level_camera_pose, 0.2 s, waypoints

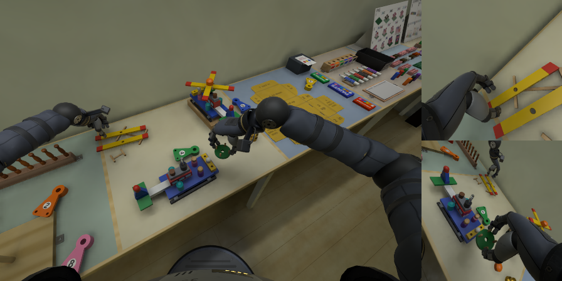R 42 461 336, -1 100 0, -84 -1 54, 44, tips 15 15 124, 24 77 126, 6 72 124, -10 41 58, -22 41 53. L -474 569 510, 0 100 1, 30 0 -95, 42, tips 15 -19 124, 24 -75 125, 6 -75 125, -10 -40 66, -21 -39 59. Base. Head 0 52. Camera 622, 0 78 62, 100 0 0
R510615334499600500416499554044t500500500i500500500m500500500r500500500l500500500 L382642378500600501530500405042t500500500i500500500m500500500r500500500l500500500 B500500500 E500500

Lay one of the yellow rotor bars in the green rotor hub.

R489607328499600500412499548030t501506500i499495499m500501500 L381644378500600501531501405041r500500499 E500499
